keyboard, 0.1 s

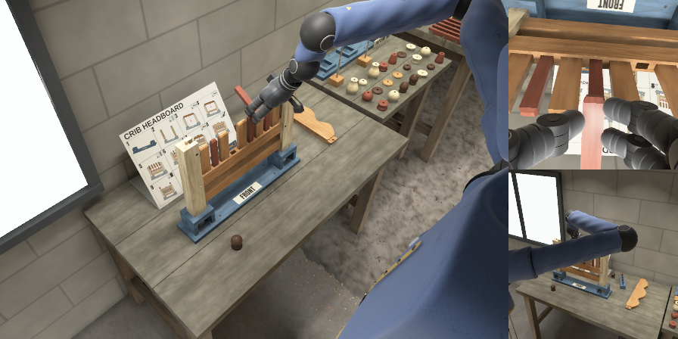R 23 810 981, -41 85 34, -68 -3 -74, 15, tips 0 -19 176, 15 18 177, -15 18 177. Base. Camera 1889, 1 74 68, 100 -1 0

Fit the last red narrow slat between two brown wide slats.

> x15 B -5 21 -1.2
